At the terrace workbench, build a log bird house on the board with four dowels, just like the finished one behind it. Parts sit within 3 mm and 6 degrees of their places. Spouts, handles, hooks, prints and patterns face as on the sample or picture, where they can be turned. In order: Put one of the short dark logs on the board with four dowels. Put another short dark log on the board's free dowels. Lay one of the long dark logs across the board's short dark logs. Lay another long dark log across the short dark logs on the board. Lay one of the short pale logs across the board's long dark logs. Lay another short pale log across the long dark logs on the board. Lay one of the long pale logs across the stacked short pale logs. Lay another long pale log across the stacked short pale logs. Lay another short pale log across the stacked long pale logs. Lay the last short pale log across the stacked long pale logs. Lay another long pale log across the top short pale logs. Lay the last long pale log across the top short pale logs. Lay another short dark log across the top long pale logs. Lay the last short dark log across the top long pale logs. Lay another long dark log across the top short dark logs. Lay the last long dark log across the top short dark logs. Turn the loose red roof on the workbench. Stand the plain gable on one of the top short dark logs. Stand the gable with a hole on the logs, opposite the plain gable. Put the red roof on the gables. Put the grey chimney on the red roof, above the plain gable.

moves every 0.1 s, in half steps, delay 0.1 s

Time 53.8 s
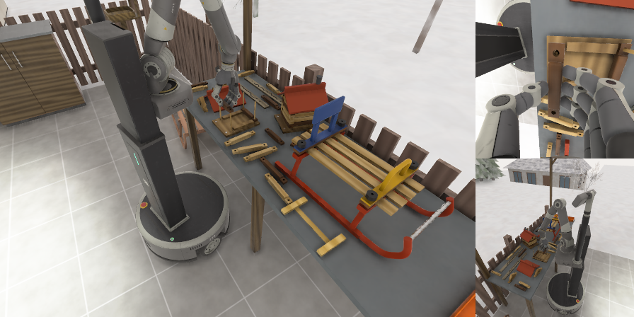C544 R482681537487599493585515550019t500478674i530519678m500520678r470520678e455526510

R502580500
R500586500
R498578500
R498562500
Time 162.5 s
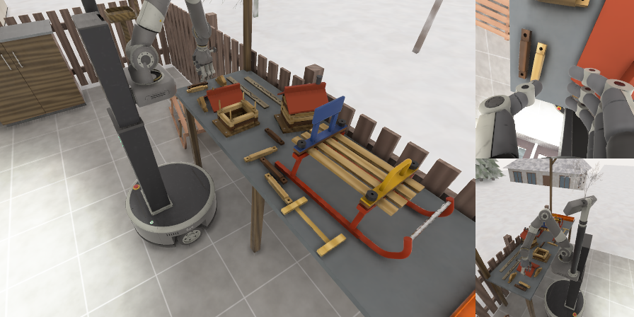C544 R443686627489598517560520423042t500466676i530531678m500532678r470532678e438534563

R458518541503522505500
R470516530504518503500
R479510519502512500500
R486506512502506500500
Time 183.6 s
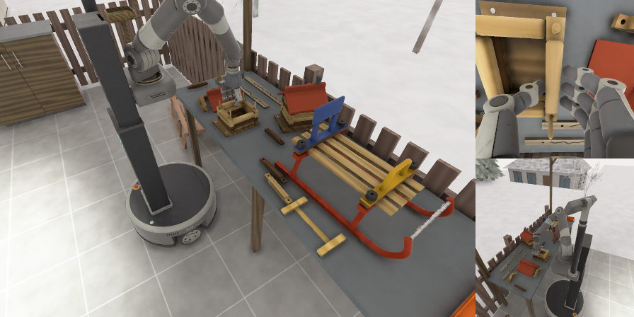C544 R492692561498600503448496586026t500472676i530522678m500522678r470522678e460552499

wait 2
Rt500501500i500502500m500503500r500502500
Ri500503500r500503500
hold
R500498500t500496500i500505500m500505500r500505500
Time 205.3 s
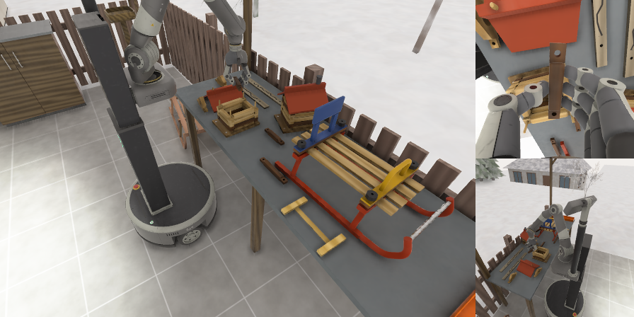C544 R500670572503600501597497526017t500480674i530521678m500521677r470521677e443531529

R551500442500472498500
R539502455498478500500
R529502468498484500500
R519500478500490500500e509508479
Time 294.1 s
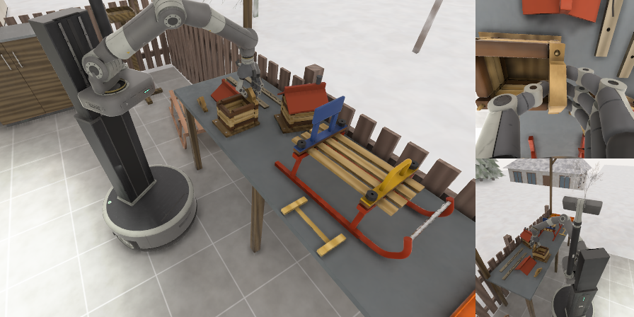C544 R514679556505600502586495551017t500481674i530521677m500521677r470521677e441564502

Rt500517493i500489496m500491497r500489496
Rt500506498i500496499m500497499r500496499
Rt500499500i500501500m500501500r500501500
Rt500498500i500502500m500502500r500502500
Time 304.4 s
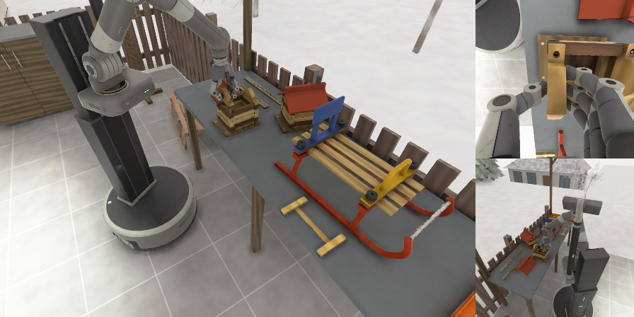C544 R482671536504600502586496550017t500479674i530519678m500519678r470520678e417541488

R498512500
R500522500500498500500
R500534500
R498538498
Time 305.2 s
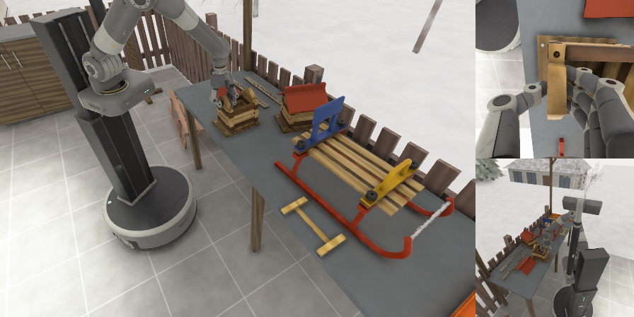C544 R481682536504600502586496551017t500479674i530519678m500519678r470520678e423545488

hold
Rt500523490i500485495r500486495
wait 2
Rt500512496i500492498m500492498r500493498
Rt500500499i500499500m500499500r500499500
Rt500499500i500501500m500501500r500501500
Rt500497500i500503500m500503500r500503500
Rt500497500i500503500m500503500r500503500
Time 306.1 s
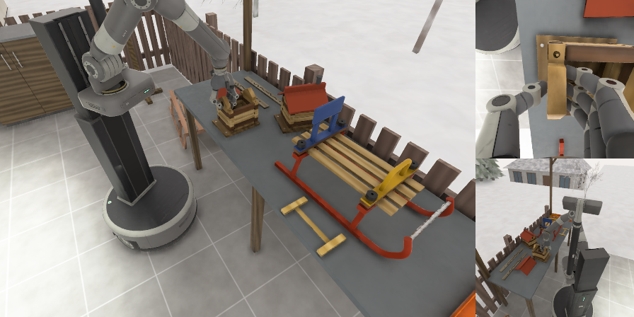C544 R481682536504600502586495551020t500477675i530520678m500521678r470521678e423546488

hold
Rt500499500r500502500
R500500500i500502500m500502500
R500500502t500499501i500502500r500502500
Rt500498501i500502500m500502500
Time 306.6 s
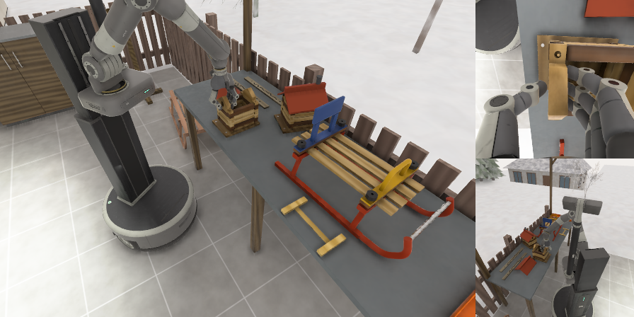C544 R481683536504600502586496551026t500475675i530523678m500524678r470524678e423546488

hold
Ri500501500
Rt500498500
R500494500t500493500i500506500m500506500r500506500
R500484500
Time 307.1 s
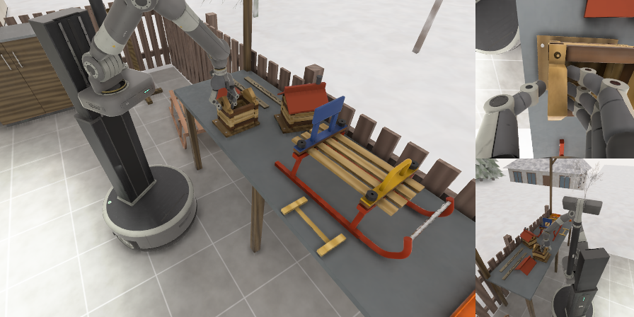C544 R481683536504600502586496551030t500473676i530526678m500526678r470526678e423546488

R500466498e483488492
R500446498
R500428502
R501418506
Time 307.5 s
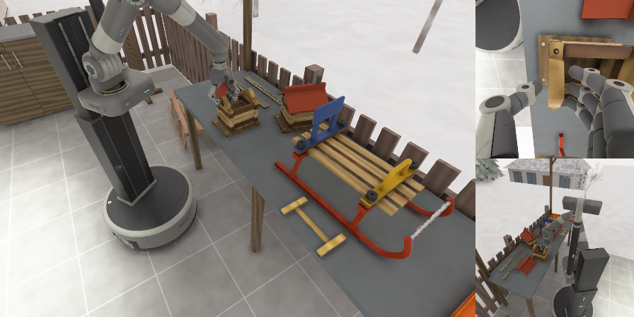C544 R481673536504600502586495551041t500467676i530531678m500531678r470531678e419543487

R503428521
R504450543
R507476568500502502500
R510496588
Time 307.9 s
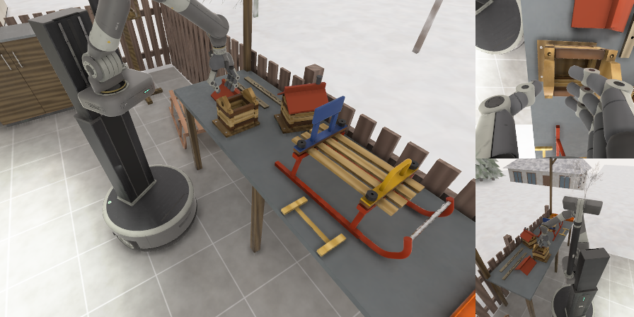C544 R482660543504600502586495551042t500466676i530531678m500531678r470531678e413537490

R510510600500502502500e550528545
R510516602e554536550
R510520602500500502500e551538556
R508524602500500502500e548540561
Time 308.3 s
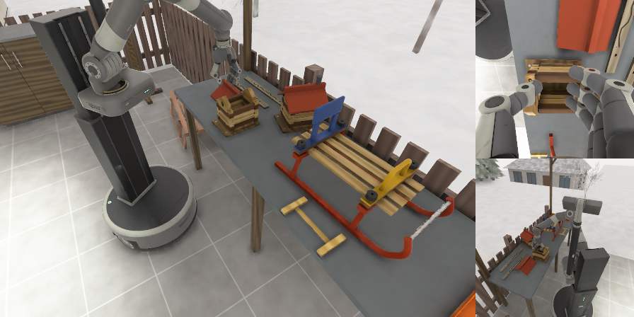C544 R484662565502600501587497549042t500466676i530531678m500531678r470531678e422542500

R510530600e545542565
R510532600500502500500e541544566
R508532598e537548570
R506532598500500500500e531550569
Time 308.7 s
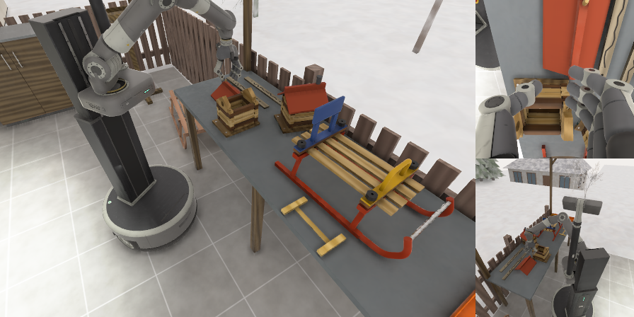C544 R486669587500600500587500549042t500466676i530531678m500531678r470531678e433552515

R508530588500500500500
R508524574
R505516551
R504510531
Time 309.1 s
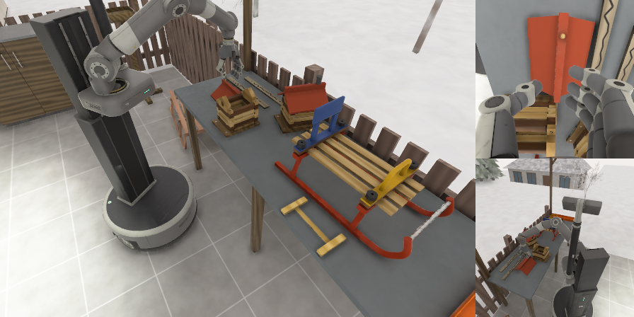C544 R488675605500600500587500549042t500466676i530531678m500531678r470531678e439563529

R502506516
R501502506500502500500
hold
hold
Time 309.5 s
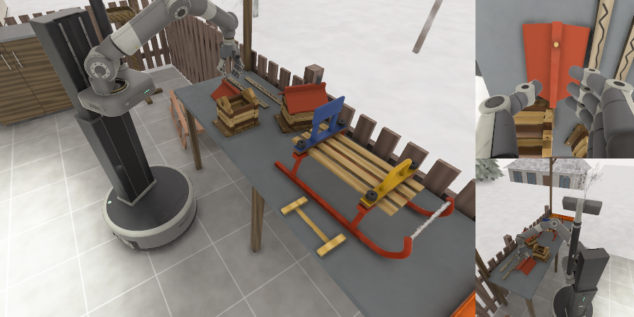C544 R488676609500600500588500548042t500466676i530531678m500531678r470531678e439565533

hold
hold
hold
R498498500
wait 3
R500510498t500504500i500495500m500495500r500495500
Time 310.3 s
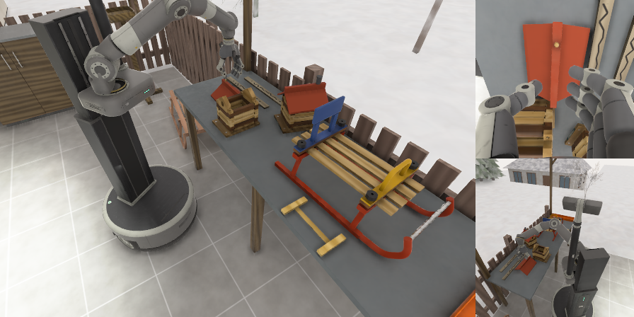C544 R488676609500600500588500548042t500466676i530531678m500531678r470531678e439565533

R500524498
R500544498t500501500i500499500m500499500r500499500
R502560498502498500500t500506499i500496499m500496499r500497499
R500564498t500502500i500499500m500499500r500499500
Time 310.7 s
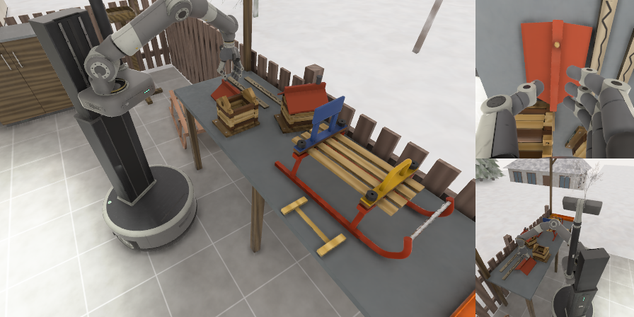C544 R488681608500600500588500548035t500469676i530527678m500528678r470528678e441568534

R500558498t500505499i500496499m500496499r500496499
R500542500t500510497i500494498m500494498r500494498
R500526500t500499501i500501500m500501500r500500501
Rr500502501
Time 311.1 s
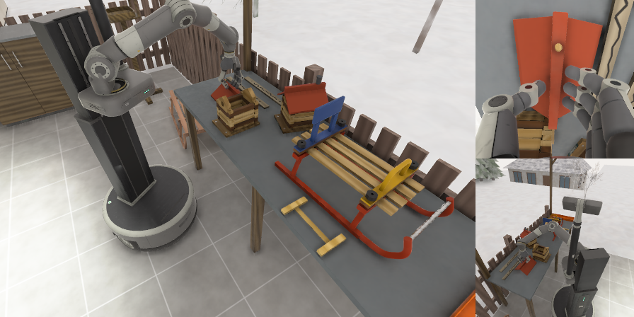C544 R488694608499600500587500549027t500474675i530524677m500524677r470525677e444574535

R500502500t500495502
hold
hold
Rt500504500i500496500m500496500r500496500
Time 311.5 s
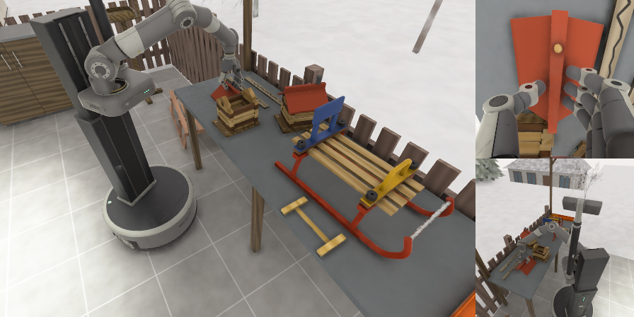C544 R488695608500600500587500549031t500472676i530526678m500527678r470526678e444575536

Rt500505500i500490500m500490500r500495500
Rt500505500i500495500m500495500r500495500
Rt500505500i500495500m500495500r500495500
Rt500505500i500497500m500497500r500495500
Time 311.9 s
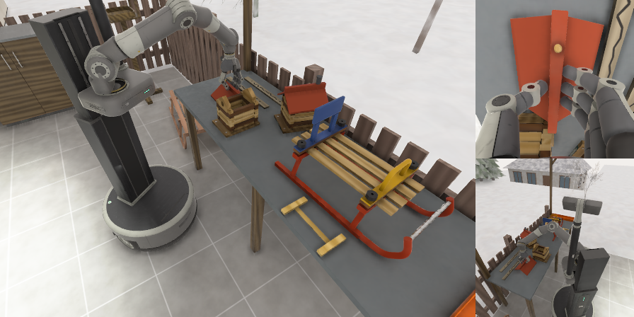C544 R488695608500600500587500549021t500476676i530520678m500520678r470522678e444575536

Rt500503499i500498499m500498499r500499499
Rt500510496i500494498m500494498r500496498
Rt500518492i500490496m500490496r500492496
Rt500519491i500489496m500489496r500490496
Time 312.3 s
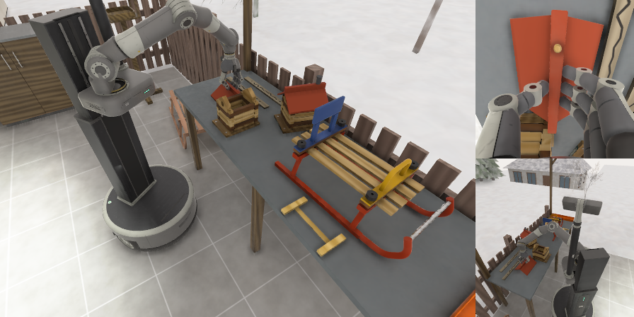C544 R488695608500600500587500549016t500480675i530519678m500519678r470519677e444575536

Rt500520491i500488496m500488496r500489497
Rt500521491i500488496m500488496r500489497
Ri500488496m500487496
Rm500488496
hold
Rt500520491i500489496m500489496r500491497
R500492498t500519492e503500494
R500484498t500518492i500490496m500490496e501494492
R500466498500502500500e495484493
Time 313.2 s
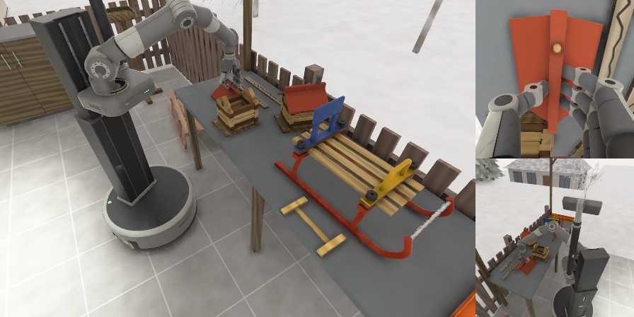C544 R488695608500600500587500549014t500480675i530517677m500517678r470518677e444575535

R500444498i500490497r500491497
R505420493500506500500
R512406486500512500500
R517402478500516500500
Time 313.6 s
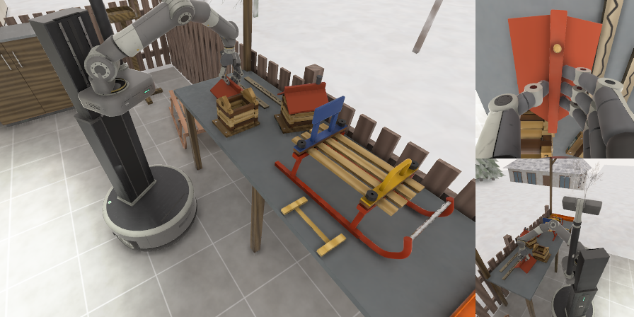C544 R489684608500600500589500546014t500480675i530518678m500518678r470518677e442569533

R522400475500520502500
R524400473500522502500t500517493r500492497
R522400473500522500500e478464481
R521406467498524500500
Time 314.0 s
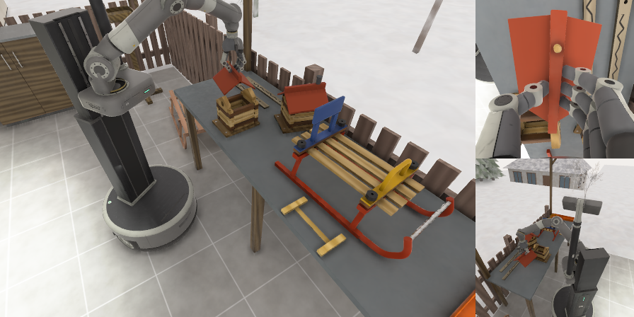C544 R493662602500600501594500533014t500480675i530518678m500518678r470518677e436559529

R524414461498528500500t500516493i500491496
R526430457500534500500
R525450451500536502500
R523468449500536502500
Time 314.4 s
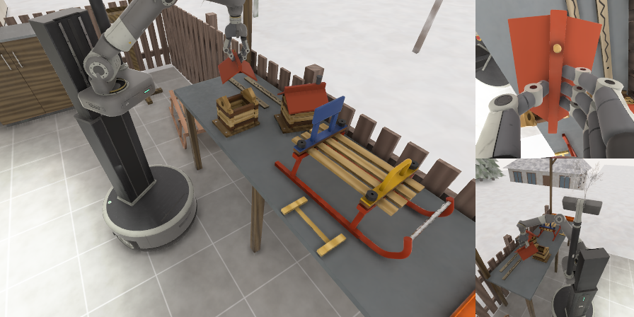C544 R499644594501600501599499512014t500480675i530517678m500518678r470518678e431552525

R519482450500536500500
R515492450498536500500
R511494449498536500500t500517493i500490497
R509496449500536500500
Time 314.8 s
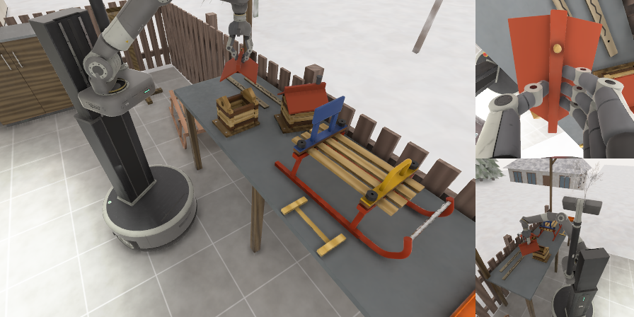C544 R503640583500600500599500484014t500480675i530518677m500518678r470518677e430549521

R505498448500534500500
R501496448500534500500e490486472
R499496449500536500500
R495498447500536500500
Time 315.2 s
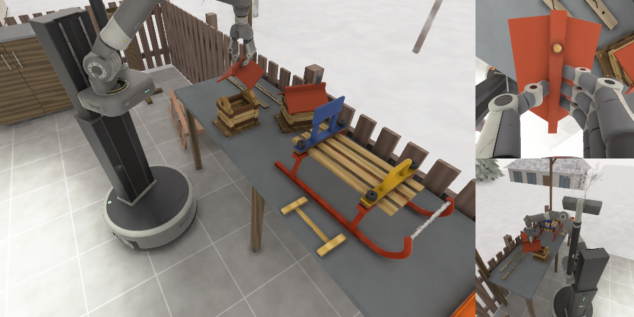C544 R505640572500600500591500458014t500480675i530518678m500518678r470518678e427546515

R491496446500536500500
R487498446500536500500
R485504445498534500500
R483514449498534500500
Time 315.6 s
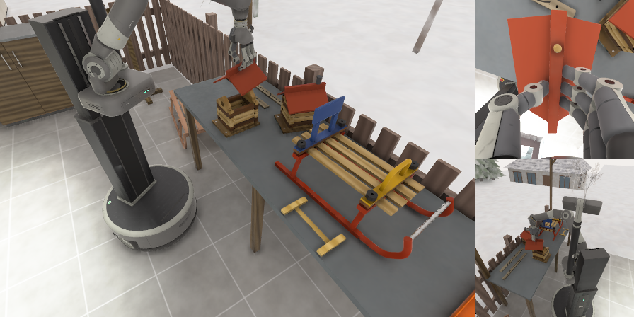C544 R503640560500600500575500434014t500480675i530518678m500518678r470518677e422541510

R483526451500532500500
R484534457500526500500
R486536468500520500500t500516493
R489530480500514500500
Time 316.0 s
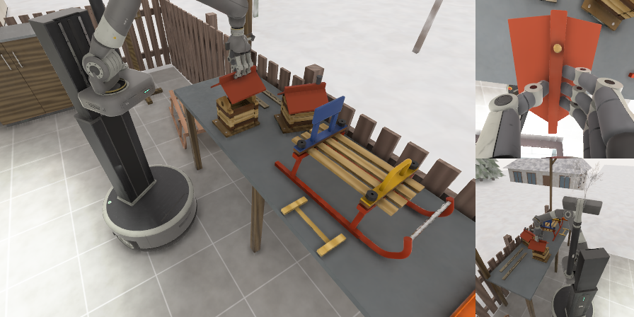C544 R500646549501600500558500418014t500480675i530518678m500518678r470518677e419538507

R494518487500508500500
R497508494
hold
R498498500
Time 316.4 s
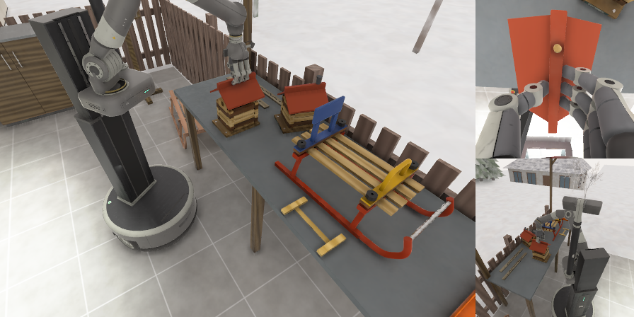C544 R498651546501600500552500414014t500480675i530517678m500518678r470518677e419538506

hold
hold
R500502500498502500500
R500512500
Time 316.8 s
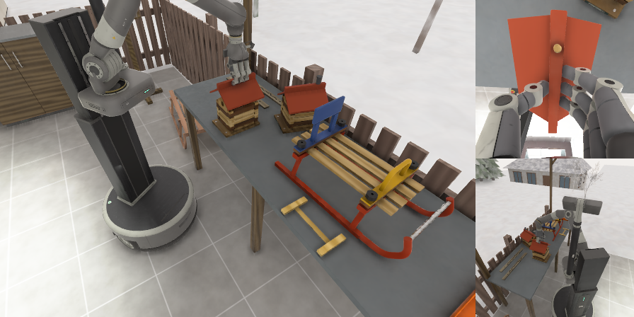C544 R498652546501600500552499414014t500480675i530517678m500518678r470518677e419538506

R500524500498500500500
R500532498496500497500
R500532500e514512498
R498526502e513512494
